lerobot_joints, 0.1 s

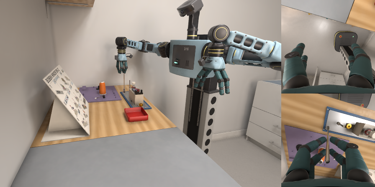R joints 57 92 -47 122 -84 98 120, 364 -383 181, 0 0 -100, -1 100 0, 8, tips 19 -12 132, 19 12 131, -19 9 131, -19 -9 131. L joints 100 103 -78 137 -75 106 -54, 286 360 219, 0 0 -100, 0 -100 0, 112, tips 19 66 131, 19 -66 131, -19 -66 131, -19 66 131. Torso joints 679. Base. Camera 920 826 406, -49 -82 -29, -86 51 2
{"right_j1.pos": 56.6, "right_j2.pos": 92.2, "right_j3.pos": -46.9, "right_j4.pos": 121.9, "right_j5.pos": -83.9, "right_j6.pos": 97.8, "right_j7.pos": 120.1, "right_grip.pos": 7, "right_thumb_x.pos": 18.5, "right_thumb_y.pos": -12.0, "right_thumb_z.pos": 131.7, "right_index_x.pos": 18.6, "right_index_y.pos": 11.7, "right_index_z.pos": 131.4, "right_middle_x.pos": -18.6, "right_middle_y.pos": 8.7, "right_middle_z.pos": 130.8, "right_ring_x.pos": -18.6, "right_ring_y.pos": -9.2, "right_ring_z.pos": 130.6, "left_j1.pos": 100.4, "left_j2.pos": 103.0, "left_j3.pos": -78.2, "left_j4.pos": 137.5, "left_j5.pos": -75.0, "left_j6.pos": 106.5, "left_j7.pos": -53.6, "left_grip.pos": 100, "left_thumb_x.pos": 18.6, "left_thumb_y.pos": 66.1, "left_thumb_z.pos": 131.0, "left_index_x.pos": 18.6, "left_index_y.pos": -66.1, "left_index_z.pos": 131.0, "left_middle_x.pos": -18.6, "left_middle_y.pos": -66.1, "left_middle_z.pos": 131.0, "left_ring_x.pos": -18.6, "left_ring_y.pos": 66.1, "left_ring_z.pos": 131.0, "t1.pos": 679.4, "forward.pos": 0.0, "left.pos": 0.0, "turn_left.pos": 0.0}

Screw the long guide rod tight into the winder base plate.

{"right_j1.pos": 56.2, "right_j2.pos": 91.9, "right_j3.pos": -46.1, "right_j4.pos": 124.2, "right_j5.pos": -83.6, "right_j6.pos": 97.9, "right_j7.pos": 83.6, "right_grip.pos": 13, "right_thumb_x.pos": 18.5, "right_thumb_y.pos": -15.7, "right_thumb_z.pos": 130.8, "right_index_x.pos": 18.6, "right_index_y.pos": 15.5, "right_index_z.pos": 130.4, "right_middle_x.pos": -18.6, "right_middle_y.pos": 14.7, "right_middle_z.pos": 130.8, "right_ring_x.pos": -18.6, "right_ring_y.pos": -14.0, "right_ring_z.pos": 130.7, "left_j1.pos": 100.4, "left_j2.pos": 103.1, "left_j3.pos": -78.2, "left_j4.pos": 137.5, "left_j5.pos": -75.0, "left_j6.pos": 106.5, "left_j7.pos": -53.6, "left_grip.pos": 100, "left_thumb_x.pos": 18.6, "left_thumb_y.pos": 66.1, "left_thumb_z.pos": 131.0, "left_index_x.pos": 18.6, "left_index_y.pos": -66.1, "left_index_z.pos": 131.0, "left_middle_x.pos": -18.6, "left_middle_y.pos": -66.1, "left_middle_z.pos": 131.0, "left_ring_x.pos": -18.6, "left_ring_y.pos": 66.2, "left_ring_z.pos": 131.0, "t1.pos": 679.4, "forward.pos": -0.1, "left.pos": -0.1, "turn_left.pos": 0.0}
